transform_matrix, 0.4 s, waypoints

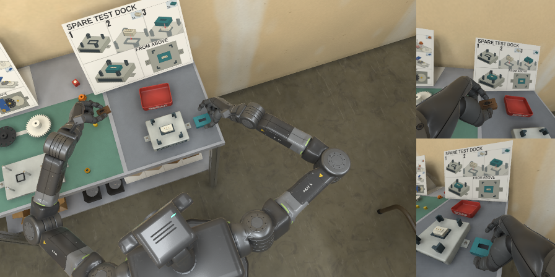R 513 -218 42, 1 66 -75, 100 -1 0, 41, tips 16 8 124, 15 85 126, 7 44 74, -10 40 66, -21 39 59. L 591 121 178, 16 -69 -71, -98 -21 -1, 8, tips 14 -31 124, 16 -64 125, 6 -45 63, -10 -43 56, -22 -42 51. Base. Camera 0 -53 1304, 32 -11 -94, -33 -94 0
right matrix: 0.002 1.000 0.006 0.513 0.752 -0.006 0.659 -0.218 0.659 0.004 -0.752 0.042; gripper: 0.041; thumb: 0.016 0.008 0.124; index: 0.015 0.085 0.126; middle: 0.007 0.044 0.074; ring: -0.010 0.040 0.066; little: -0.021 0.039 0.059
left matrix: 0.143 -0.977 0.157 0.591 -0.695 -0.212 -0.687 0.121 0.705 -0.011 -0.709 0.178; gripper: 0.008; thumb: 0.014 -0.031 0.124; index: 0.016 -0.064 0.125; middle: 0.006 -0.045 0.063; ring: -0.010 -0.043 0.056; little: -0.022 -0.042 0.051
base: 0.000 0.000 0.000

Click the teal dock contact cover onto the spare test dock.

right matrix: -0.008 1.000 -0.002 0.512 0.751 0.007 0.660 -0.217 0.660 0.003 -0.752 0.018; thumb: 0.015 0.008 0.124
left matrix: 0.143 -0.977 0.157 0.591 -0.694 -0.212 -0.688 0.121 0.706 -0.011 -0.708 0.178; gripper: 0.000; thumb: 0.017 -0.049 0.118; index: 0.018 -0.047 0.119; ring: -0.011 -0.043 0.055; little: -0.021 -0.041 0.051
